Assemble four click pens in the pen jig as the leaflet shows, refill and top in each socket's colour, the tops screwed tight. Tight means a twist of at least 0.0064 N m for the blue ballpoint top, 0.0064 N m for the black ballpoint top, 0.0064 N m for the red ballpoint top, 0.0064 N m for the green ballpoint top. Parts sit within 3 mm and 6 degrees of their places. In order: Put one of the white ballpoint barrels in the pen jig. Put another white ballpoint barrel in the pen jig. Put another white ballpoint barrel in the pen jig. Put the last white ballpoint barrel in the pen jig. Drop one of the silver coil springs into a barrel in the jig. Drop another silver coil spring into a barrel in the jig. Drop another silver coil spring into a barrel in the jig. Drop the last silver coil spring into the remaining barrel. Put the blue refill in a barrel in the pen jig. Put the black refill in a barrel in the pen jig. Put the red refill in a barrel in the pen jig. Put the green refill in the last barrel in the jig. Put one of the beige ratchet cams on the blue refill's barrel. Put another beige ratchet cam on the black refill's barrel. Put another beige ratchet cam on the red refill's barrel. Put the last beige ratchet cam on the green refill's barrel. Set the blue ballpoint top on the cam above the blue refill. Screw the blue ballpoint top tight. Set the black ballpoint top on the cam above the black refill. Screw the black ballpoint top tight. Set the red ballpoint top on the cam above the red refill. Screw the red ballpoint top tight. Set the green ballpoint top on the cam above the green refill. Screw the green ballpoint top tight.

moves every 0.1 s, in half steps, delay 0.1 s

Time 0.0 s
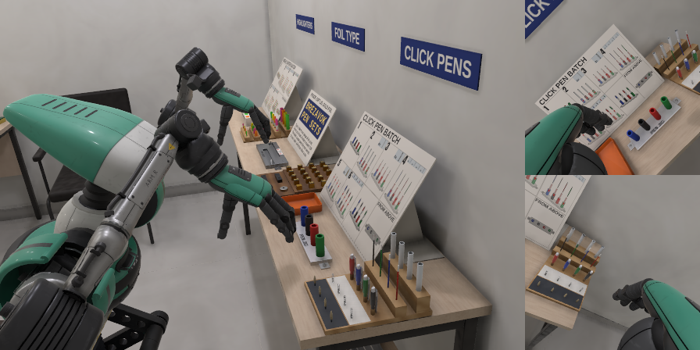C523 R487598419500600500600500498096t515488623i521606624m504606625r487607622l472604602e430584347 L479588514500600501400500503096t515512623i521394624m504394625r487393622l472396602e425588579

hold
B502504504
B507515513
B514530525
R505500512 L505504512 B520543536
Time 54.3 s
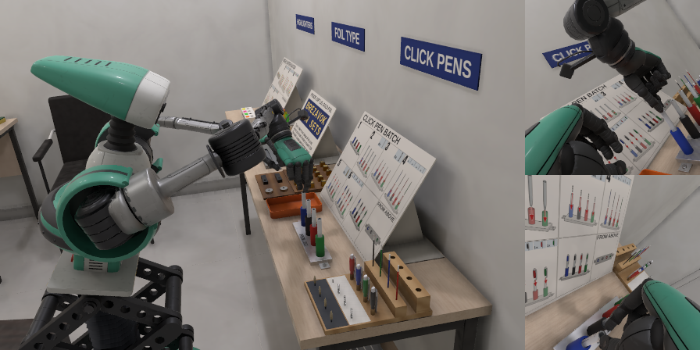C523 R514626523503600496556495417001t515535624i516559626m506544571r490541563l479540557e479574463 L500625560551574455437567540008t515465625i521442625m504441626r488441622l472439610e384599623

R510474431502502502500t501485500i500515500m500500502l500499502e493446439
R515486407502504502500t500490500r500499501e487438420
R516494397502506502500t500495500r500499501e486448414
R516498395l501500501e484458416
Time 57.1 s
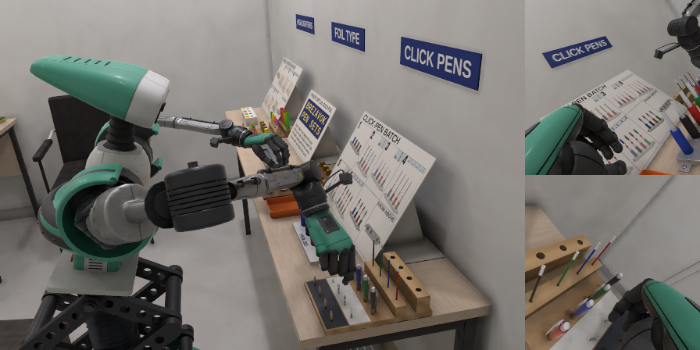C523 R527644446500600500546500411019t515522624i515570625m506544573r490540565l479539559e468571401 L500625560551574455437567540008t515465625i521442625m504441626r488441622l472439610e384598623

Ri499501500m500500501r500500501l500500501
R500500500t500501500
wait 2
R500512500t500504500i500495500
R500524500t500509500
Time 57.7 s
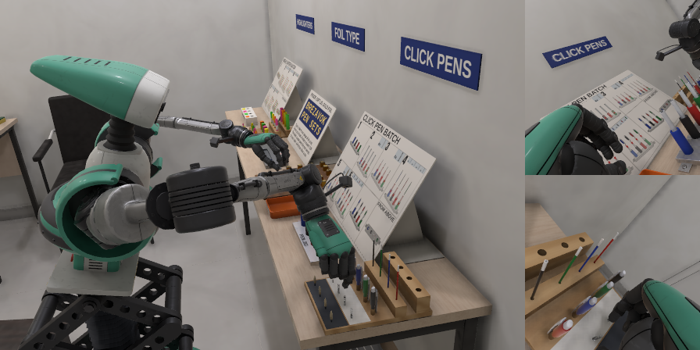C523 R527645446500600500546500411020t515523624i515571625m506543574r490540566l478539560e469572401 L500625560551574455437567540008t515465625i521442625m504441626r488441622l472439610e384598623

R498528500t500506500i500494500e506520497
R498518500i500494500e505524493
R500510498t500503500
R500502500t500502500i500497499m500500499r500500499l500500499
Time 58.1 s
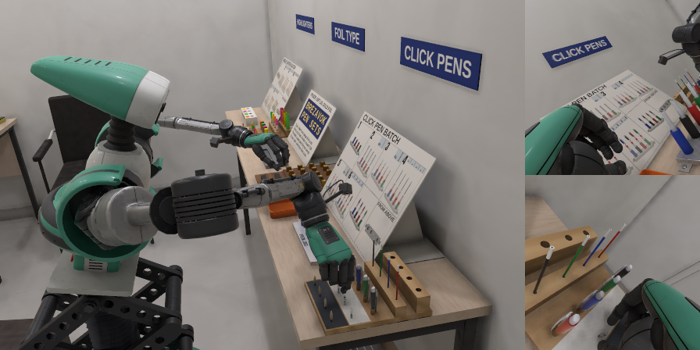C523 R527650446500600500546500411010t515529624i515565626m506543574r490540566l478539560e470575401 L500626560551574455437567540008t515465625i521442625m504441626r488441622l472439610e384599623

Rt500500501i500499500m500500501r499500500l501500500
Rt500500499i500498500m500501500
Rt500501500i500497500m500500499r500500499l500500499
Rt500505500i501495500m499500500r501500500l500500501
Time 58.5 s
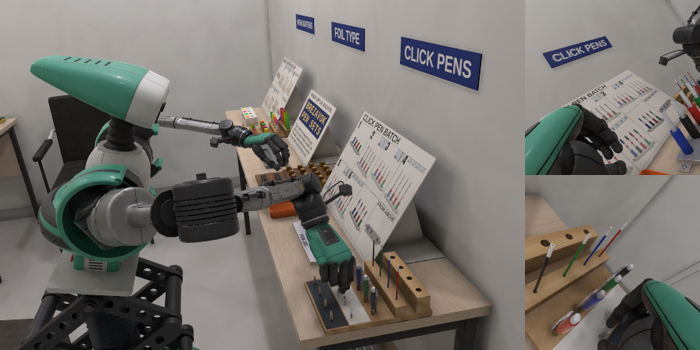C523 R527650446500600500546500411007t515531624i515561626m506544574r490540566l479539560e470576401 L500625560551574455437567540008t515465625i521442625m504441626r488441622l472439610e384599623

Rt500503500i501495500m500500501l500500501
Rt500504500i501495500m500500501r500500501l500500501
Rt500504500i501495500
Ri500495500
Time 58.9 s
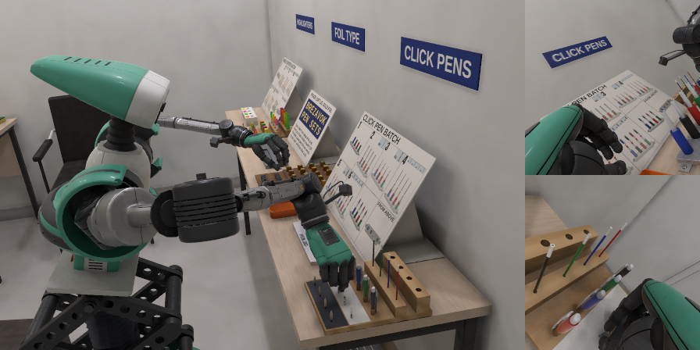C523 R527650446500600500546500411000t515535624i517555626m506544574r490540566l479539560e470576401 L500625560551574455437567540008t515465625i521442625m504441626r488441622l472439610e384599623

Rt500504500
Rt500502499i500497499l501500499
Rt500502499i501497499m500500498r500500498l501500498
Rt500502499m500500497r500500497
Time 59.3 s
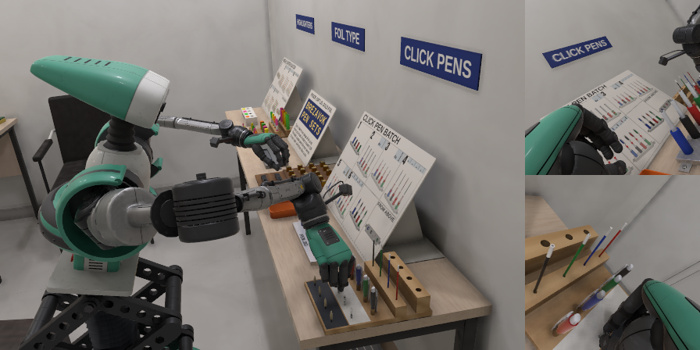C523 R527650446500600500546500411000t515537624i516553626m506544574r490540566l479539560e470576401 L500625560551574455437567540008t515465625i521442625m504441626r488441622l472439610e384599623

Rm500500497l500500498
Ri500497499m500500498l500501498
hold
R500496500
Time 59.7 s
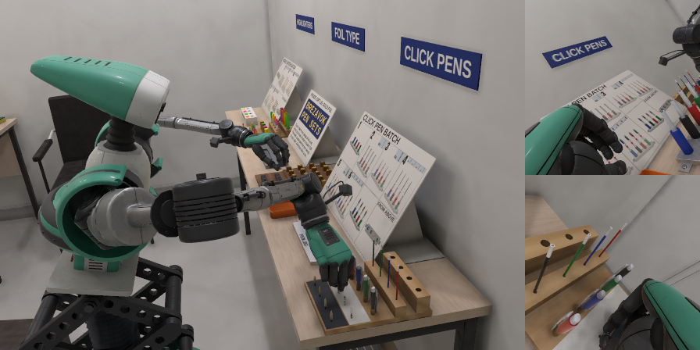C523 R527650446500600500546500411000t515536624i517553626m506544571r490540563l479540557e470576401 L500625560551574455437567540008t515465625i521442625m504441626r488441622l472439610e384599623

R500488500
R500472500498500500500
R500452500
R500426500
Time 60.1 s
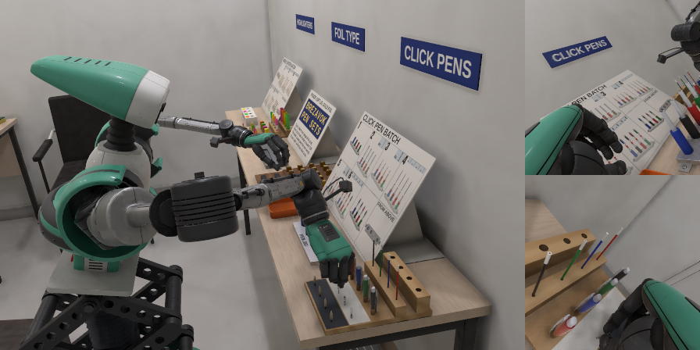C523 R527647446500600500547500412000t515536624i516553626m506544571r490540563l479540557e470575400 L500625560551574455437567540008t515465625i521442625m504441626r488441622l472439610e384599623

R498408504500502500500e484466500
R496398520498502500500
R493402541498502500500
R490428573498502500500
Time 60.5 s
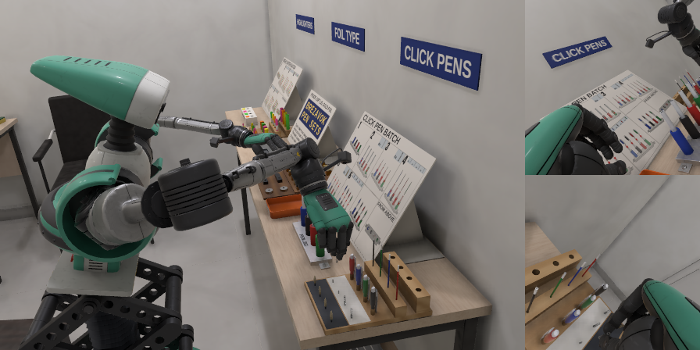C523 R526626450501600499546499411000t515536624i516553626m506544571r490540563l479540557e468568402 L500625559551574455437567540008t515465625i521442625m504441626r488441622l472439610e384599623

R487456595498502500500e527468576
R485482611496502500500e527462596
R483494615e522462603
R483500615e518472605
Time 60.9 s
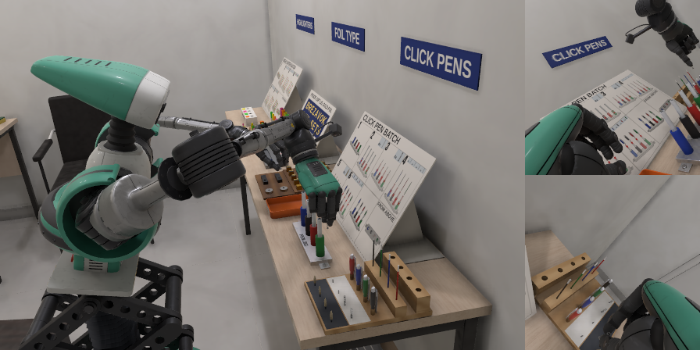C523 R524620468501600497544497410000t515536624i516553626m506544571r490540563l479540557e472562415 L500625560551574455437567540008t515465625i521442625m504441626r488441622l472439610e384599623

R483498615500502500500e510474608
R483500613e505484609
R483498613500502498500e504496607
R484502607e504510601
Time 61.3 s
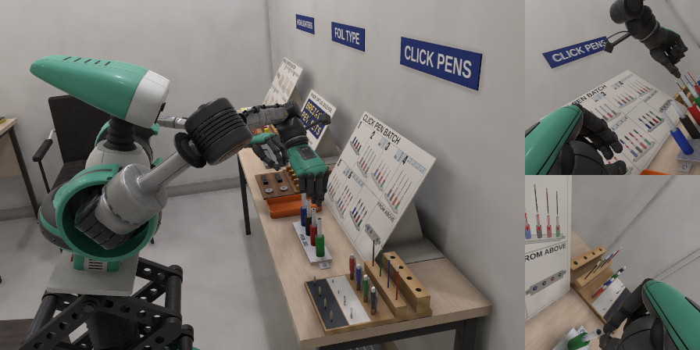C523 R520620491501600496543496410000t515536624i516553626m506544571r490540563l479540557e474557437 L500625560551574455437567540008t515465625i521442625m504441626r488441622l472439610e384598623

R485504597498502500500
R490510569
R493520541
R498514516
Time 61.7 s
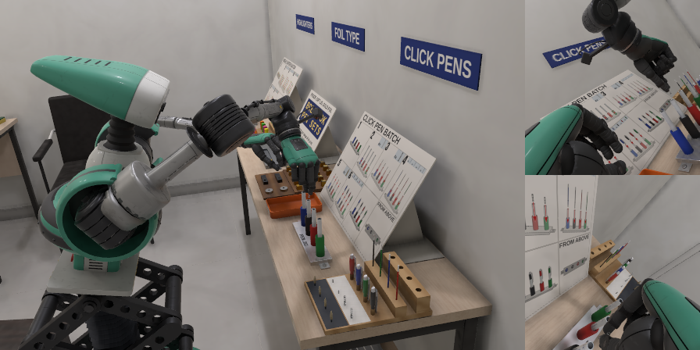C523 R517622508501600494542494409000t515536624i516553626m506544571r490540563l479540557e474560456 L500626560551574455437567540008t515465625i521442625m504441626r488441622l472439610e384599623

hold
R500500498502500498500
hold
hold
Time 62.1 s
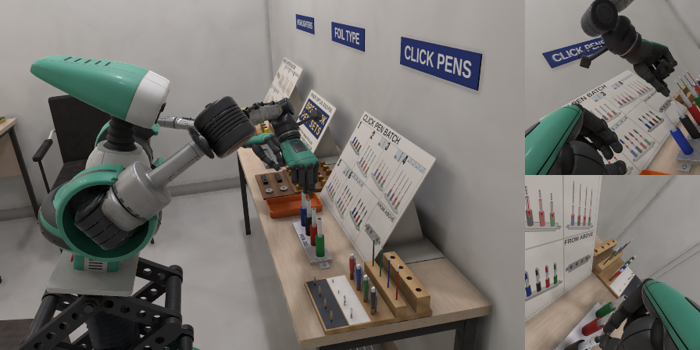C523 R517624509502600495542495409000t515536624i516553626m506544571r490540563l479540557e475561457 L500625560551574455437567540008t515465625i521442625m504441626r488441622l472439610e384599623

hold
R498500502
R498502502
R498506502
R500510500
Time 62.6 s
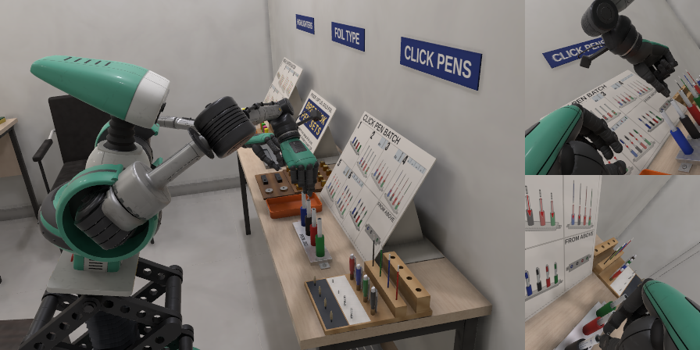C523 R517624510502600495542495409000t515536624i516553626m506544571r490540563l479540557e475561457 L500625560551574455437567540008t515465625i521442625m504441626r488441622l472439610e384599623

R500512500
R500512500
hold
hold
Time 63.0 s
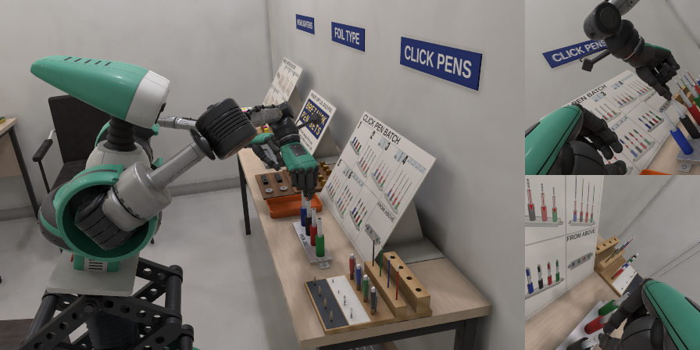C523 R517626510502600495542495409000t515536624i516553626m506544571r490540563l479540557e475562458 L500625560551574455437567540008t515465625i521442625m504441626r488441622l472439610e384599623

hold
R500500500i500498499r500501499
R500502500t500501500i500499500r500500499
Rt500499500i500501500r500500501
Rt500498500i500501500r500500501
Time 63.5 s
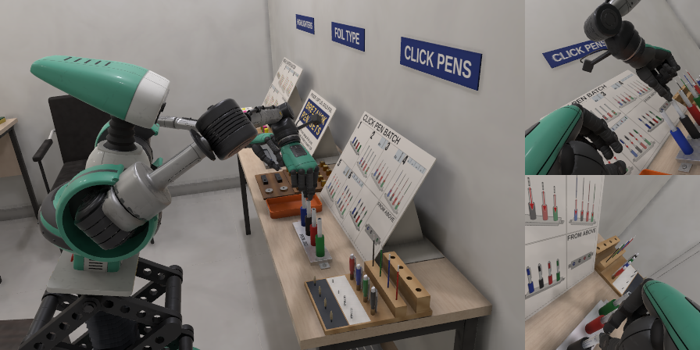C523 R517627510502600495542495409000t515536624i516554626m506544571r490540563l479540557e476563458 L500625560551574455437567540008t515465625i521442625m504441626r488441622l472439610e384599623

Rt500497500i500502500
R498496500t500498500i499505501
R499480494t500495499i498512500m500500501l500500501
R502464484t500490500i498517500m500500502r500500501
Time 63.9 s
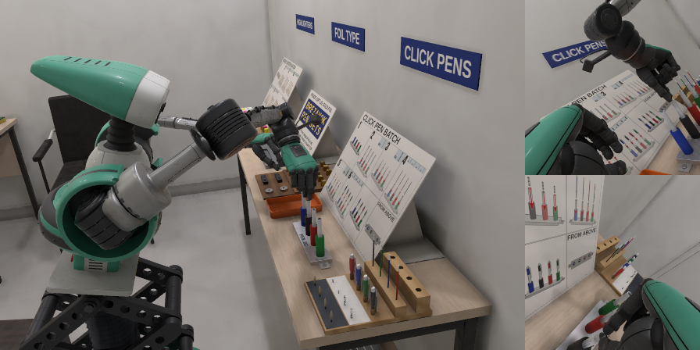C523 R517626510502600495542495409002t515532624i516555626m506544571r490540564l479540557e475562457 L500625560551574455437567540008t515465625i521442625m504441626r488441622l472439610e384599623

R508466453500498500500t500485500i499518499r500500502l500500502
R511478419t500486500i499517499m500500502e497476423
R516490395502498502500t500492500i500510500e495478405
R517496389t500497500i500505500l500499501e490484396
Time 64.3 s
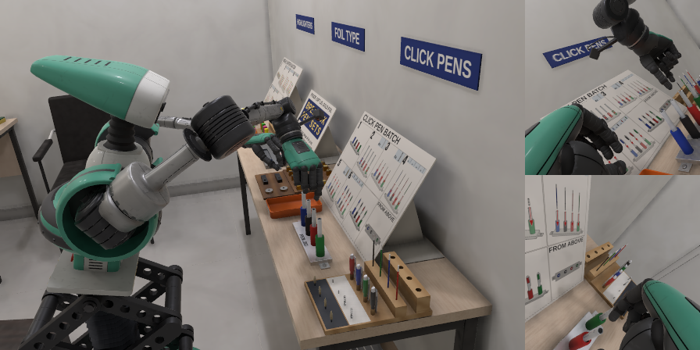C523 R519621499502600496543495410026t515518624i515574625m506544573r490540565l479540559e475559449 L500625560551574455437567539008t515465625i521442625m504441626r488441622l472439610e384599623

R517500387502498502500e488492398
R517500387502498500500e483498399
R517498387502498500500e477502403
R517500387e473508404
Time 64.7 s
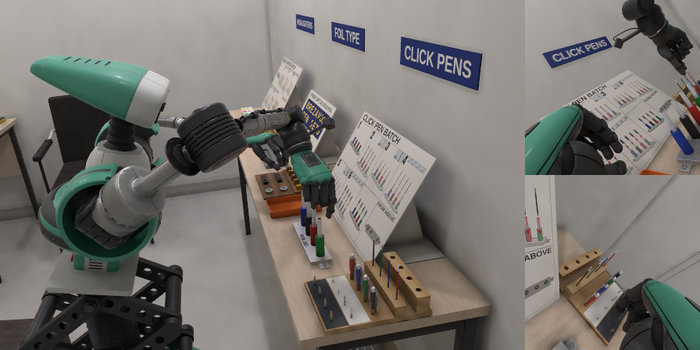C523 R523621476501600498544498410029t515516624i515577625m506544574r490540565l478539559e472557428 L500625560551574455437567539008t515465625i521442625m504441626r488441622l472439610e384598623

R517498385500498502500e470512410
R517500387500498502500e466516411
R515506389502498500500
R516514393502498500500e469544416
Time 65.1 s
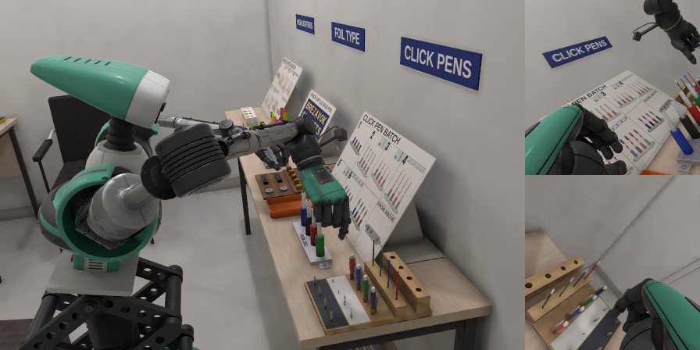C523 R526621453500600499546499411029t515516624i515577625m506544574r490540566l478539559e467559409 L500625560551574455437567540008t515465625i521442625m504441626r488441622l472439610e384598623

R512538411r500500501
R509562437
R506564468
R501548490
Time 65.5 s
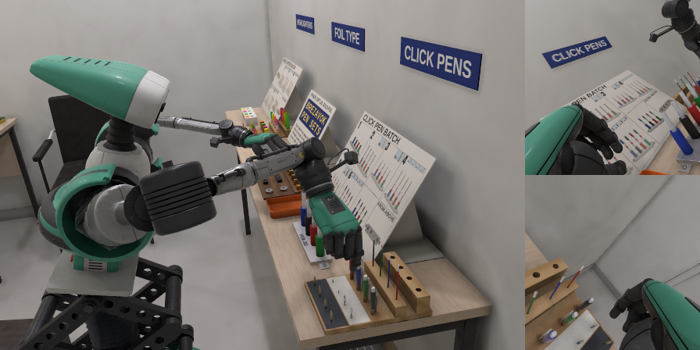C523 R529629437500600500547500412029t515516624i515577625m506544574r490540566l478539559e462568395 L500625559551574455437567540008t515465625i521442625m504441626r488441622l472439610e384599623

R498526500
R498510500
hold
hold
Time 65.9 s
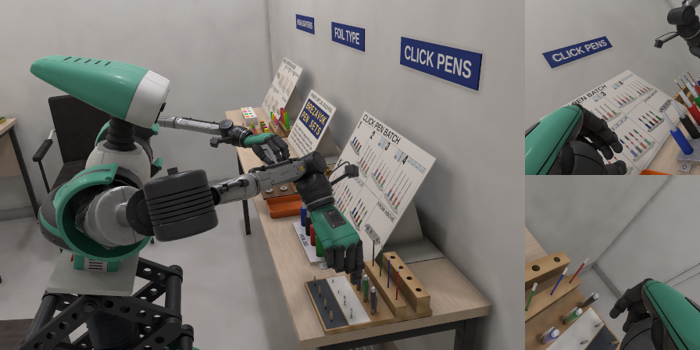C523 R529634436500600500547500412029t515516624i515577625m506544574r490540566l478539560e463570394 L500625560551574455437567540008t515465625i521442625m504441626r488441622l472439610e384598623

hold
R500512500t500505500i500495500
R500524500e508522497
R500538500t500505500i500495500e511530495
R502542500r500500499e510522499
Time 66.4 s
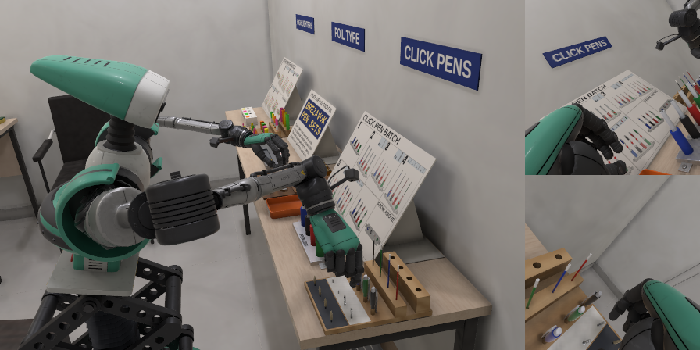C523 R529638437500600500547500412023t515520624i515573626m506544574r490540566l478539560e463572394 L500625560551574455437567540008t515465625i521442625m504441626r488441622l472439610e384598623

R500538500t500502500i500497500m500500499r500500498l501500499
R500528500t500501500i500498500m500500501r499500500l501500500
R498516500i500499500m500500501r500500501
Rr500500501
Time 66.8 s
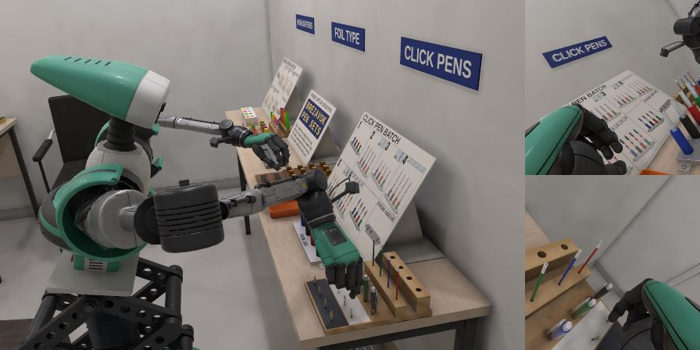C523 R529645437500600500547500412020t515522624i515570626m506544574r490540566l479539559e465576394 L500625560551574455437567540008t515465625i521442625m504441626r488441622l472439610e384599623

Ri500501500
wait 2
R500512500t500505500i500495500
R500526500
R500528500t500505500i500494500e506522497
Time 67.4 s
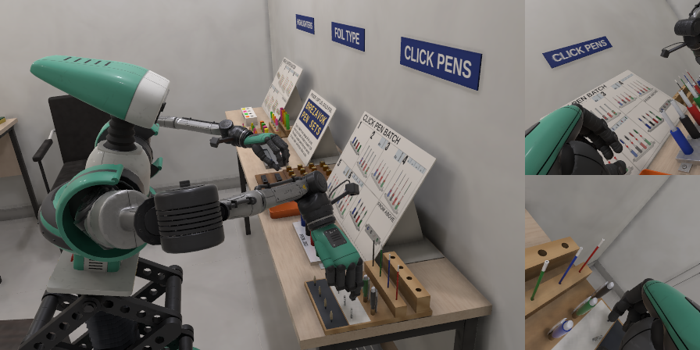C523 R529646437500600500547500412019t515523624i515570626m506544574r490540566l479539559e465576394 L500625560551574455437567540008t515465625i521442625m504441626r488441622l472439610e384599623

R500518500t500505500i500494500e504520496
R498508500t500504500e502516496
Rt500501500e500506498
Rt500503499i500496499m500500498r500500499l500500499
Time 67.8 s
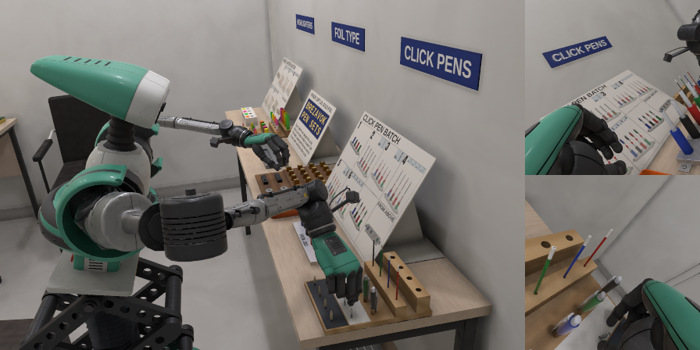C523 R529650437500600500547500412008t515530624i516562626m506544574r490540566l479539559e466580394 L500625560551574455437567540008t515465625i521442625m504441626r488441622l472439610e384599623

Rt500502500i500499500m499500500r499500500l499500500
R500500500m500500501r499500500l500500501
Rm500500501r500500501l500500501
Ri500501500
R500500500
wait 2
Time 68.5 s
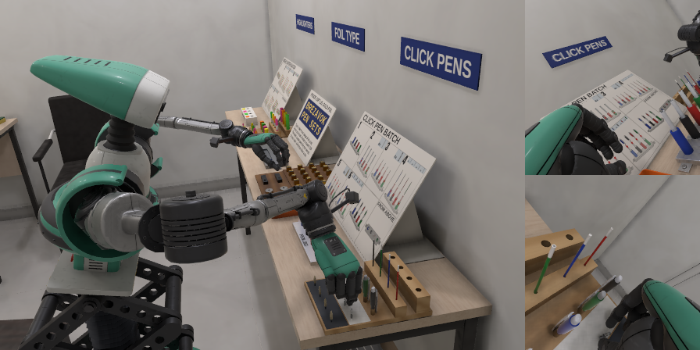C523 R529650437500600500547500412005t515532624i516561626m506544574r490540566l478539560e466580394 L500625560551574455437567540008t515465625i521442625m504441626r488441622l472439610e384599623

R500498500
hold
hold
R500500500
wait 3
R498498500
hold
hold
R500500500
hold
hold
Rt500505500i500495500
hold
Rt500505500i501494500
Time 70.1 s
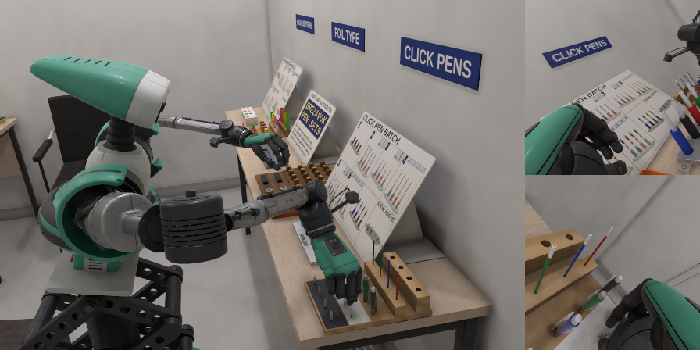C523 R529650437500600500547500412004t515533624i516561626m506544574r490540566l478539560e466580394 L500625560551574455437567540008t515465625i521442625m504441626r488441622l472439610e384599623

Rt500505500i501494500
Rt500505500i501494500
Rt500503500
Rt500503498i500496498m500500499r500500499l500500499
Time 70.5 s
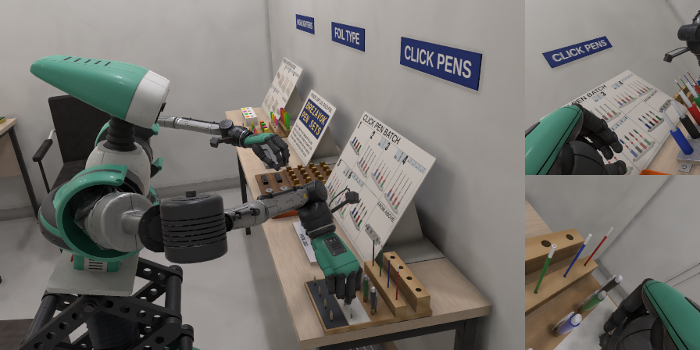C523 R529650437500600500547500412000t515538625i516555626m506544574r490540566l478539560e466580394 L500625560551574455437567540008t515465625i521442625m504441626r488441622l472439610e384599623

Rt500503498m500500497r500500497l501500498
hold
Ri500499499l501501498
hold
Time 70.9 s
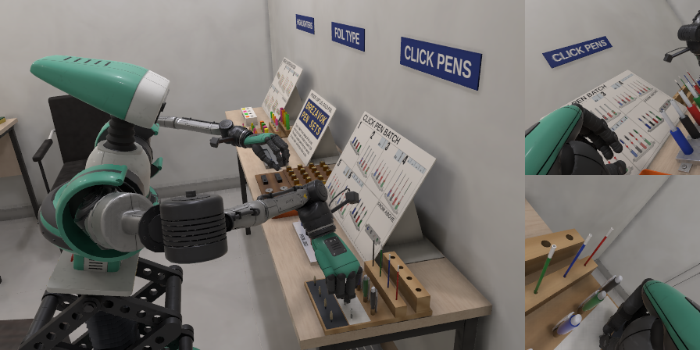C523 R529650437500600500547500412000t515536625i517552626m506544572r490540564l479539558e466580394 L500625560551574455437567540008t515465625i521442625m504441626r488441622l472439610e384599623

hold
R500500498
R500498496
R500496496t501505499m500500499r500501499l500500499
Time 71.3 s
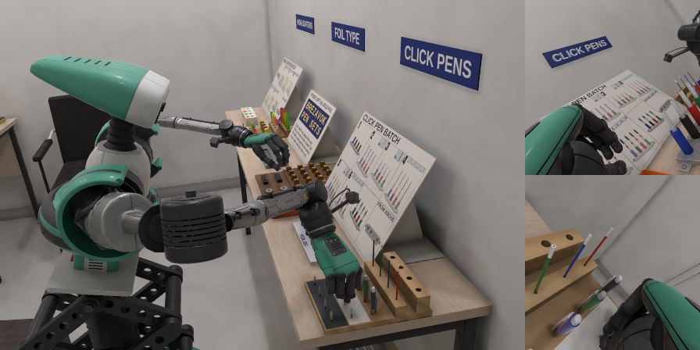C523 R529650436500600500547500412000t515536625i517551625m506544572r490540564l479540557e466580394 L500625560551574455437567540008t515465625i521442625m504441626r488441622l472439610e384599623

R500488500
R500474500
R500456500500502500500
R500430500498506500500
